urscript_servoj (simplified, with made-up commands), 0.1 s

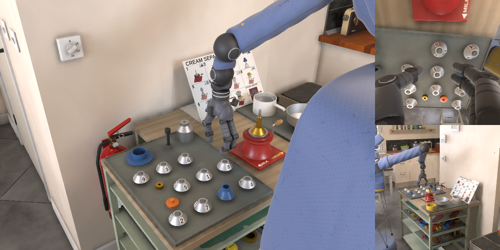R joints 113 18 -120 112 -58 14 -10, 663 17 138, -4 6 -100, -98 -21 3, 66, tips 0 -45 177, 15 44 178, -15 44 178. Torso joints 664. Base. Camera -289 521 849, 80 -33 -51, -39 -92 -3
servoj([1.9785, 0.3181, -2.0950, 1.9609, -1.0052, 0.2492, -0.1684])
rq_move(144)
set_thumb([0.000, -0.045, 0.177])
set_index([0.015, 0.044, 0.178])
set_middle([-0.015, 0.044, 0.178])
set_torso([0.664])
set_base([0.000, 0.000, 0.0000])

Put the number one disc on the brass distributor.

servoj([1.9387, 0.2224, -2.0881, 1.9373, -1.0172, 0.1965, -0.0933])
rq_move(143)
set_middle([-0.015, 0.045, 0.178])
set_base([0.000, 0.000, 0.0002])
